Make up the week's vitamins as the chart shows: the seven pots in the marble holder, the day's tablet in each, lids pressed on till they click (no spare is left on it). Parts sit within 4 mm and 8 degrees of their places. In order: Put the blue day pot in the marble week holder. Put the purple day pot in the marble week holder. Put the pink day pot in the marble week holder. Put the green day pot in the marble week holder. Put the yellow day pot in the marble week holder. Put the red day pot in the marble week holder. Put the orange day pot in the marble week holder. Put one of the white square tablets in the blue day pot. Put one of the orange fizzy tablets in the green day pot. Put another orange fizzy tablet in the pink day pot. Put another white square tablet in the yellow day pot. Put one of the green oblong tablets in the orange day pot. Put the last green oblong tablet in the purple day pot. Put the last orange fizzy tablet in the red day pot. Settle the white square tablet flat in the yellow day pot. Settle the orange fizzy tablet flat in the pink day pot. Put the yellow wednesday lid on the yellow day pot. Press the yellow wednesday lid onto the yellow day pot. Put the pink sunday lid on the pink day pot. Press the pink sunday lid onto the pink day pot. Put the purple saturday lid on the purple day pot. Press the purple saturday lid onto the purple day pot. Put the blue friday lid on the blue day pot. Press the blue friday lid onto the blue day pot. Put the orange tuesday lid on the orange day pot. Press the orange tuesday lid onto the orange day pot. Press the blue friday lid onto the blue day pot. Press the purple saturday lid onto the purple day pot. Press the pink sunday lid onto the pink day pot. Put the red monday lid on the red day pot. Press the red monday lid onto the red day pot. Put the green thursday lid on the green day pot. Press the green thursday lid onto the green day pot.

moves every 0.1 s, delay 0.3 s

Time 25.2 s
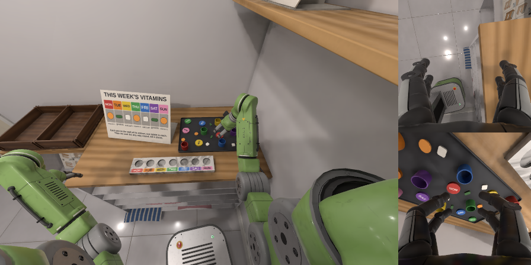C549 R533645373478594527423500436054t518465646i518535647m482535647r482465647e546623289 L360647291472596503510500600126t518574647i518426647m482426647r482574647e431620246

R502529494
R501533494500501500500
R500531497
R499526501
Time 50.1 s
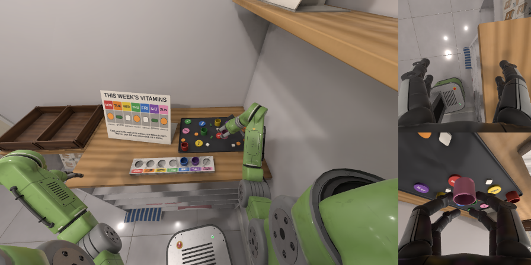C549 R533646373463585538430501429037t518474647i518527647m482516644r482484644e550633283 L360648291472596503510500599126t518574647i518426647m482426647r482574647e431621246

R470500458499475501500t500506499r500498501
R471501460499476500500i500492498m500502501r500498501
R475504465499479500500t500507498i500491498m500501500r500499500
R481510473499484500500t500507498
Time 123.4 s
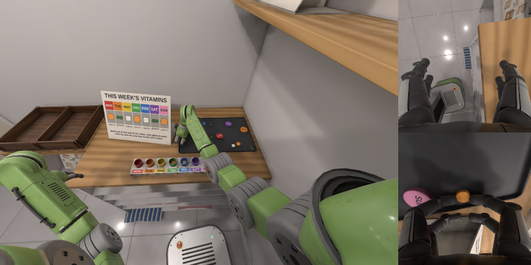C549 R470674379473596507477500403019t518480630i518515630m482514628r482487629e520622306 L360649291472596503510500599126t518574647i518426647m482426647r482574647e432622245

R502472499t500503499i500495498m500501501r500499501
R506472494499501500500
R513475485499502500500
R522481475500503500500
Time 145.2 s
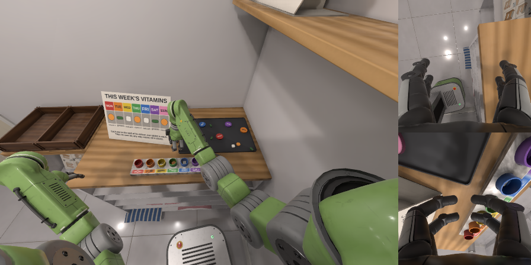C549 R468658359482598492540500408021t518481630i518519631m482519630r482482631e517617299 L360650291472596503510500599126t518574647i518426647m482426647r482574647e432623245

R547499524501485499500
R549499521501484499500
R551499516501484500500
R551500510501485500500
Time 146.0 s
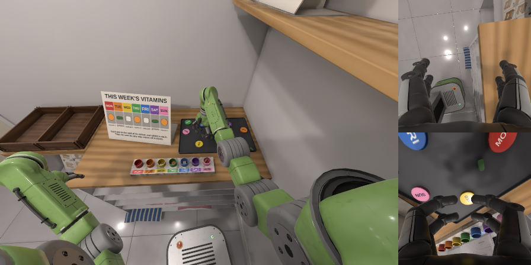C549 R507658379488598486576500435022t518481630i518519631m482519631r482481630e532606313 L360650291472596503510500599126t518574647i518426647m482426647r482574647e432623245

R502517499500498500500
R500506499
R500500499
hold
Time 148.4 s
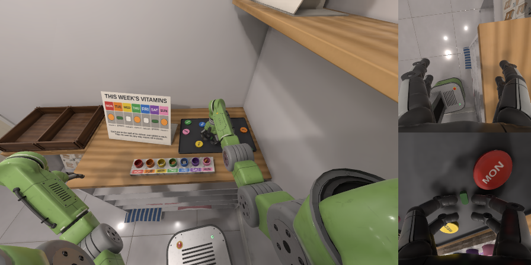C549 R518676379490599486583500444022t518481630i518519631m482519631r482481630e536613312 L360650291472596503510500599126t518574647i518426647m482426647r482574647e431623245

Rt500505500i500495500m500495500r500505500
hold
Ri500495500m500495500r500505500
Rt500503500i500495500m500495500r500505500
Ri500495500m500495500r500505500
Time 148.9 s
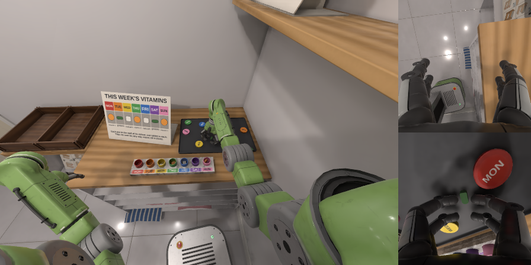C549 R518676379490599486583500444020t518482630i518518631m482519631r482482630e536613312 L360650291472596503510500599126t518574647i518426647m482426647r482574647e431623245

Rt500503500i500495500m500495500r500505500
Rt500498500i500500499m500495500r500505500
Rm500495500r500505500
Rm500495500r500505500
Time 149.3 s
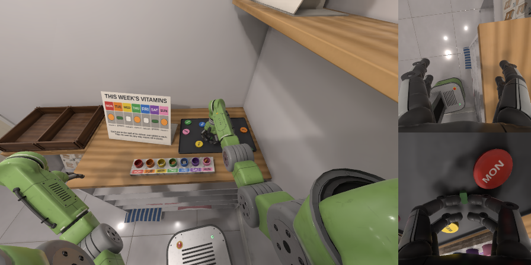C549 R518676379490599486583500444009t518487631i518512631m482511631r482489631e536613312 L360650291472596503510500599126t518574647i518426647m482426647r482574647e431623245

Rt500503499i500496498m500499498r500501498
Rt500506498i500492497m500496496r500504496
Rt500507497i500490496m500493495r500507495
R500497499
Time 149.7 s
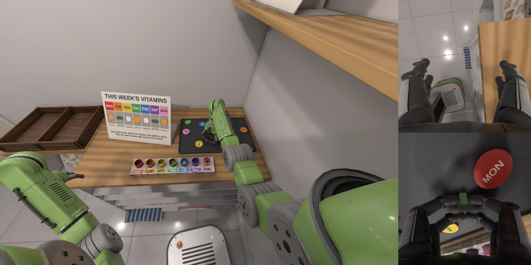C549 R518676379490599486583500444012t518485630i518513630m482507631r482493631e536613311 L360650291472596503510500599126t518574647i518426647m482426647r482574647e431623245

R500493499t500506497i500490495
R501488499
R501482499
R501477499
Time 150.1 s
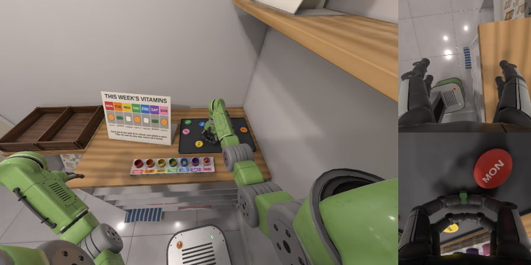C549 R517676379490599486583500444007t518487630i518511630m482506629r482494629e536613311 L360650291472596503510500599126t518574647i518426647m482426647r482574647e431623245

R500472499500501500500
R499466499499504500500
R497461498499507500500
R486465495500510500500
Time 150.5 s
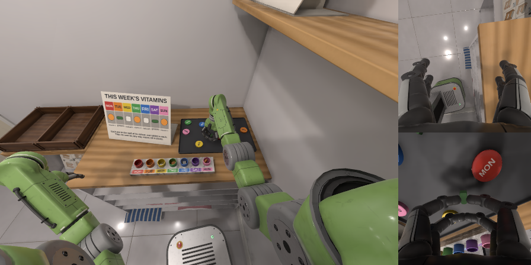C549 R518668379490599486583501444007t518487630i518511630m482506629r482494629e536611311 L360650291472596503510500599126t518574647i518426647m482426647r482574647e431623245

R469478489500512500500
R456489485499513500500
R451496482499512500500
R450499480500512500500
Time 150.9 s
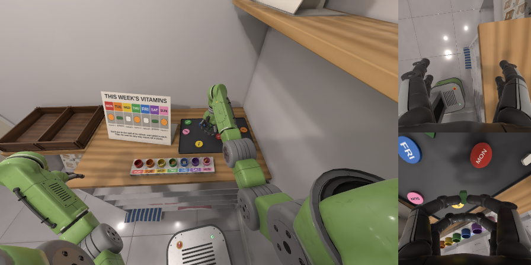C549 R515655379489599487577501436007t518488630i518511630m482506629r482494629e535605311 L360650291472596503510500599126t518574647i518426647m482426647r482574647e431623245

R450499478500512500500
R450499477499512501500
R451499477500512501500
R452499476500512501500
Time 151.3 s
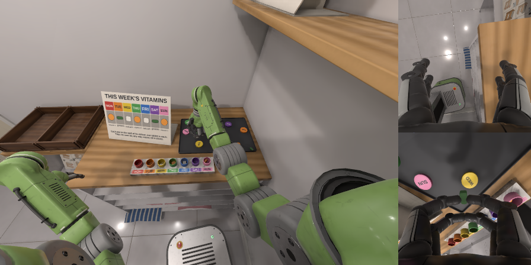C549 R492652371487599490562500422007t518487630i518511630m482506629r482494629e527608307 L360650291472596503510500599126t518574647i518426647m482426647r482574647e432623245

R452499474500512501500
R453499473500513501500
R454499472500513500500
R454500471500512500500
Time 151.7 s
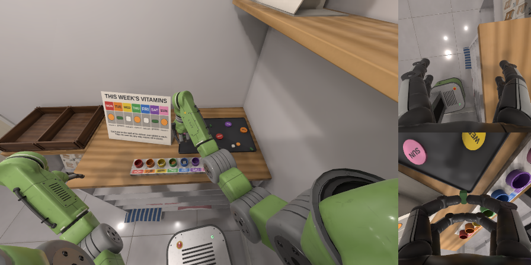C549 R471652361485599492548500412007t518487630i518511630m482506629r482494629e518612302 L360650291472596503510500599126t518574647i518426647m482426647r482574647e432623245

R455500470500512501500
R456499469500512501500
R456499468500513501500
R460504470500513501500
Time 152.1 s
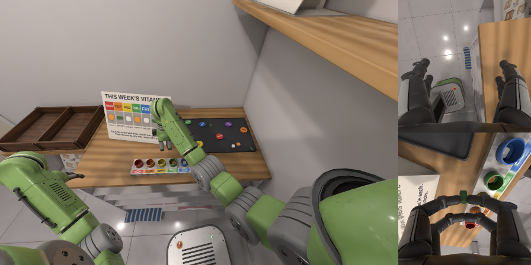C549 R451652350485599495531500405007t518487630i518511630m482506629r482494629e509614297 L360650291472596503510500599126t518574647i518426647m482426647r482574647e432623245

R467514474500513501500
R479522482500511501500
R491527491500507501500
R500524498500504501500
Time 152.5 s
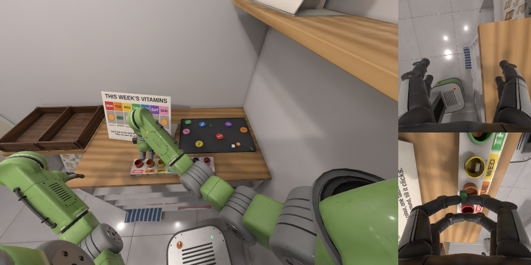C549 R433654338484599498513500401007t518488630i518511630m482506629r482494629e500616292 L360650291472596503510500599126t518574647i518426647m482426647r482574647e432623246

R502514500
R502505500
R501501499
R501501499
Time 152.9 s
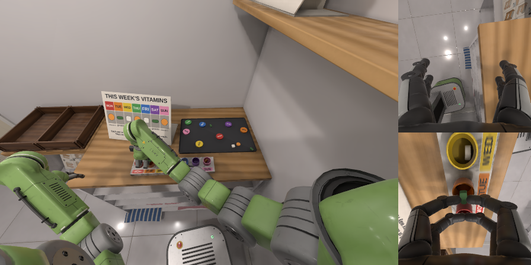C549 R429664334483599500503500400007t518488630i518511630m482506629r482494629e498620288 L360650291472596503510500599126t518574647i518426647m482426647r482574647e432623246

hold
hold
hold
hold
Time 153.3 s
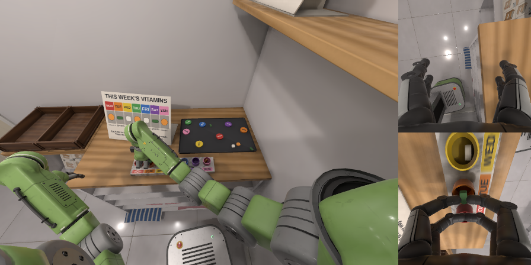C549 R428665335483599500503500400007t518488630i518511630m482506629r482494629e498621288 L360650291472596503510500599126t518574647i518426647m482426647r482574647e432623246

hold
R502499499
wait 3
Rt500503499i500495497m500497498r500503498
Rt500501500i500499500m500499500r500501500
Rt500499500i500501500m500501500r500499500
R501497499t500498500i500501500m500502500r500498500
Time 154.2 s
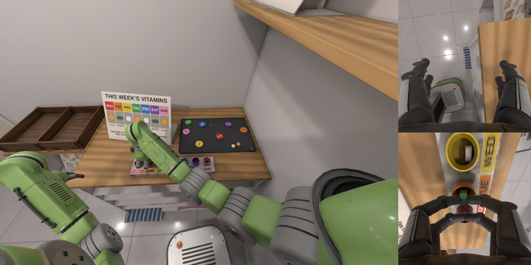C549 R429665335483598500503500400007t518487630i518511630m482506629r482494629e499621288 L360650291472596503510500599126t518574647i518426647m482426647r482574647e432623246

R500493499t500497499i500502499m500502499r500498499
R498488499i500503500m500503500r500497500
R497485499t500495500i500506500m500509501r500491501
R497485499t500497500m500509501r500491501
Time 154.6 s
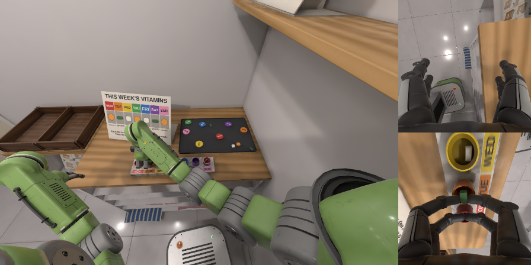C549 R429665335483598500503500400010t518486631i518512631m482508630r482493630e499621288 L360650291472596503510500599126t518574647i518426647m482426647r482574647e432623246

R498489499i500503500
Rt500501500
hold
hold
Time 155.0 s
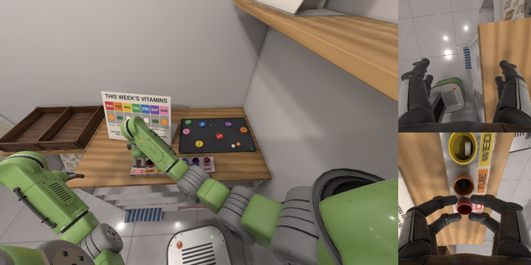C549 R427659334483598500503500400020t518481630i518518631m482516630r482485630e497618289 L360650291472596503510500599126t518574647i518426647m482426647r482574647e432623246

Rr500499500
hold
R503499501t500499500i500501499m500501500r500498500
R510499507500503500500
R518499515500506501500i500501500
R528498523500510502500m500501500
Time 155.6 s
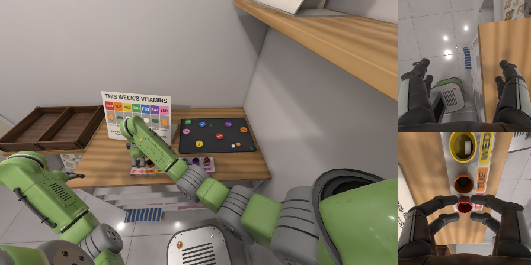C549 R427658335483598500503500400020t518482630i518518631m482518630r482482630e496617289 L360650291472596503510500599126t518574647i518426647m482426647r482574647e432623246

R536498530500512502500
R540499534500514502500
R541500535500515502500
R541499535501515501500
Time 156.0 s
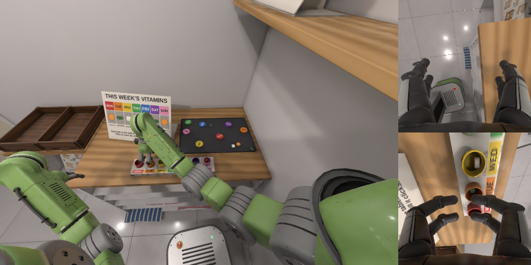C549 R433658341481598501495500400021t518481630i518519630m482519630r482481630e501619291 L360650291472596503510500599126t518574647i518426647m482426647r482574647e432623246

R542499535501515501500
R542499535501515501500
R542500535501515502500
R542499535501515502500
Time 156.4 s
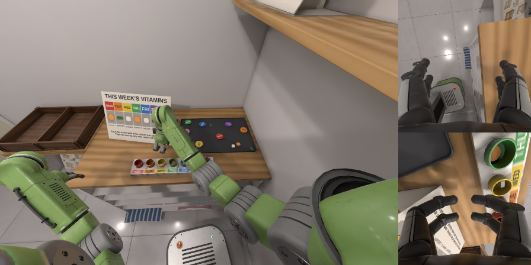C549 R452658357479598506471500404022t518481630i518519631m482519630r482481630e509622295 L360650291472596503510500599126t518574647i518426647m482426647r482574647e432623245

R542498535501515501500
R542498535501515501500
R542499534502515501500
R542499534502515501500
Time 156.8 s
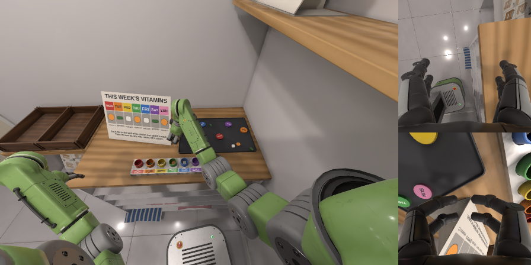C549 R469658373479597511451500413022t518481630i518519631m482519630r482481630e517623301 L360650291472596503510500599126t518574647i518426647m482426647r482574647e432623245

R543499534502515501500
R543498535502515502500
R542499534502515502500
R542499534502516501500
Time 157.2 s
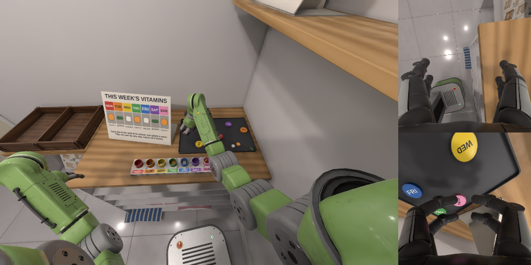C549 R487658388480596517433500425022t518481630i518519631m482519630r482481630e524621307 L360650291472596503510500599126t518574647i518426647m482426647r482574647e432623245

R542502533502515501500
R539510530503515501500
R535517527503515500500
R528520521502512500500
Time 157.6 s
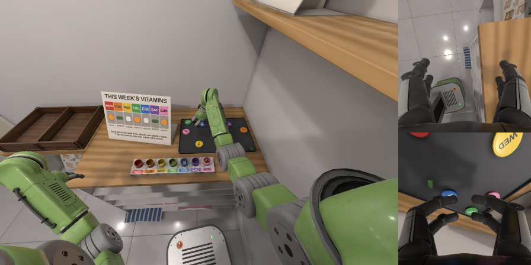C549 R504658403483596523418499442022t518481630i518519631m482519630r482481630e531617314 L360650291472596503510500599126t518574647i518426647m482426647r482574647e431623245

R520517515502509500500
R511511508502505500500
R504503502
hold
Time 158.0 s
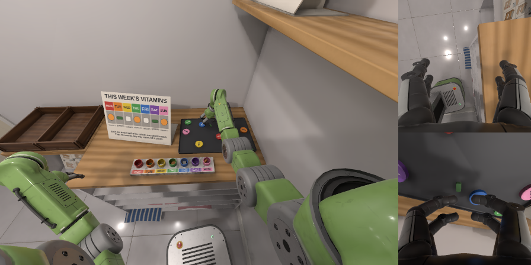C549 R518665414487595528409500458022t518481630i518519631m482519630r482481630e536613319 L360649291472596503510500599126t518574647i518426647m482426647r482574647e431623245

hold
hold
hold
hold
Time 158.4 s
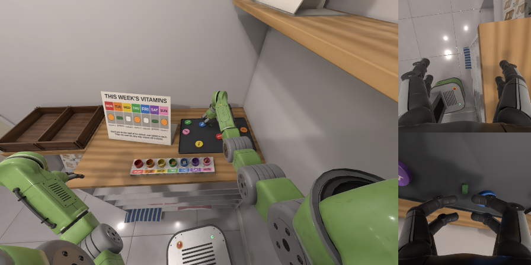C549 R520667415488595530408500461022t518481630i518519631m482519630r482481630e537612320 L360650291472596503510500599126t518574647i518426647m482426647r482574647e431623245

hold
hold
R500499498
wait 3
R500506500500503500500
R500513501500506500500
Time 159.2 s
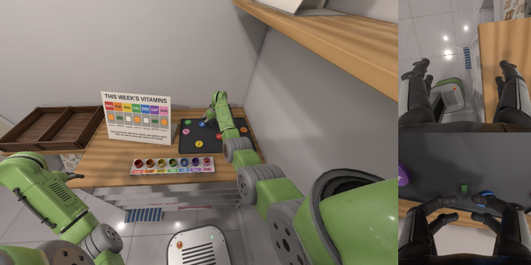C549 R519667415488595530408500461022t518481630i518519631m482519630r482481630e537613320 L360650291472596503510500599126t518574647i518426647m482426647r482574647e431623245

R499517501500505501500
R500517501
R500512501
R501506499
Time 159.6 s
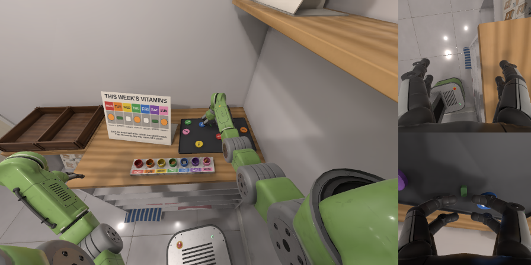C549 R519671416489595530406500466022t518481630i518519631m482519630r482481630e537613320 L360650291472596503510500599126t518574647i518426647m482426647r482574647e431623245

R501501499
hold
hold
hold
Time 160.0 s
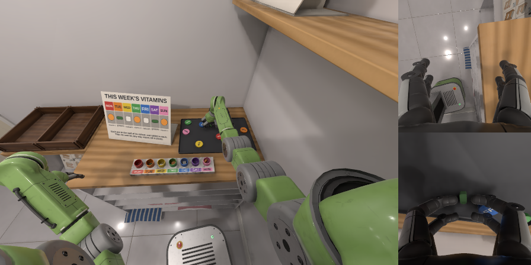C549 R519675416489595530406500467022t518481630i518519631m482519630r482481630e536612320 L360650291472596503510500599126t518574647i518426647m482426647r482574647e431623245

Rt500505500i500495500m500495500r500505500
hold
Ri500495500m500495500
Rt500503500i500495500m500495500r500505500
Ri500495500m500495500r500505500
Rt500503500i500495500m500495500
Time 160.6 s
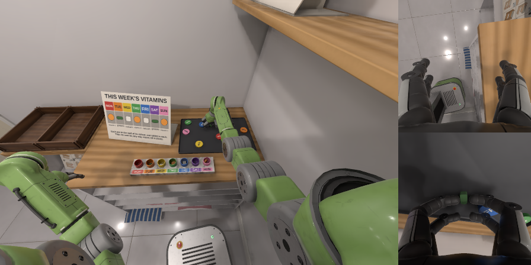C549 R519675416489595531406500467014t518486630i518515631m482515630r482484630e537612320 L360650291472596503510500599126t518574647i518426647m482426647r482574647e431623245

Rt500498500i500500499m500495500r500505500
Ri500501499m500495500r500505500
Rm500495500r500505500
Rt500501500i500499500m500499500r500500499
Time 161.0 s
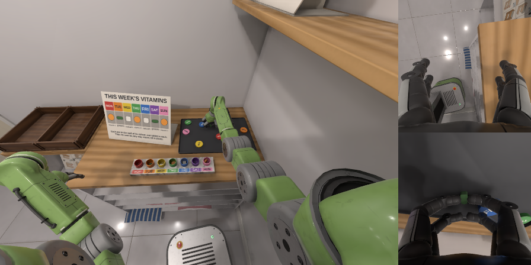C549 R519675416489595531406500467009t518487631i518512631m482510631r482489630e537612320 L360650291472596503510500599126t518574647i518426647m482426647r482574647e431623245

Rt500504499i500495498m500497498r500503498
Rt500506498i500492497m500494496r500506496
Rt500507497i500491496m500492495r500508496
hold
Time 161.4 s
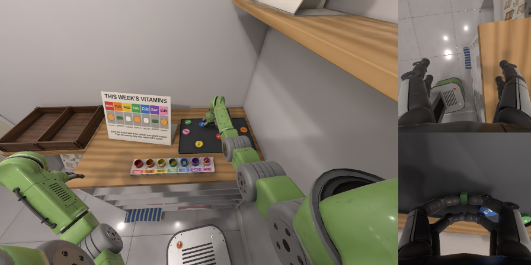C549 R519675416489595531406500467011t518486631i518513631m482507631r482492630e537612320 L360650291472596503510500599126t518574647i518426647m482426647r482574647e431623245

R500497499i500491496r500507496
R500493499
R501488499
R501484498i500491495
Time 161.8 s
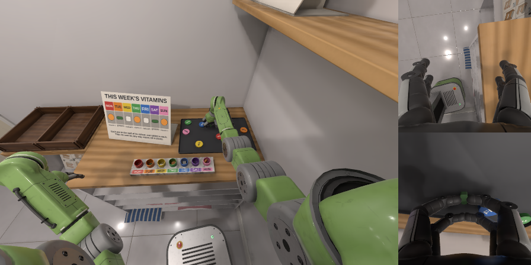C549 R519675416489595531406500467007t518488630i518511630m482505630r482494630e537612320 L360650291472596503510500599126t518574647i518426647m482426647r482574647e431623245

R501478498
R500473498500499500500
R498471494500494500500
R494473485500487500500
